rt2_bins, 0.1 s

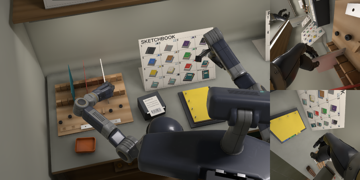R 621 19 290, -10 -65 -75, 73 47 -50, 9, tips 15 30 124, 15 64 126, 6 44 74, -10 40 66, -21 39 60. L 502 589 140, 85 30 -42, -35 93 -5, 12, tips 15 -33 124, 24 -60 125, 6 -60 126, -10 -40 66, -22 -39 59. Base. Camera -494 141 1422, 61 18 -77, 23 -97 -4

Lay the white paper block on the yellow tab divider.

0 128 128 128 128 128 128 231 128 128 128 128 128 128 128 128 128 128 128 128 128 128 128 128 128 128 128 128 128 250 128 128 128 128 128 128 128 128 128 128 128 128 128 128 128 128 128 128
